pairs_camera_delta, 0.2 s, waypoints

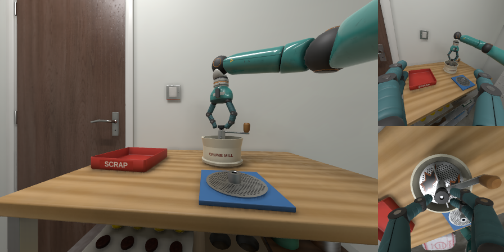R 127 -5 501, 0 100 0, 84 0 -55, 34, tips 0 -26 145, 12 25 146, -12 25 147. L -307 -175 145, 59 7 81, 81 -8 -58, 126, tips 0 75 145, 12 -74 147, -12 -74 147. Base. Head -25 0. Camera 143, 0 -100 0

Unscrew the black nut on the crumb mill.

R: position x=+1 y=+0 z=+1 rotation rx=+0.0 ry=+27.5 rz=+0.0 grip=-1 thumb thumb_x=+0 thumb_y=+0 thumb_z=-1 index index_x=+0 index_y=+0 index_z=+0 middle middle_x=+0 middle_y=+0 middle_z=+0 | L: position x=+0 y=+0 z=+0 | base forward=+0 left=+0 turn_left=+0.0 | head pan=+0.0 tilt=-0.1
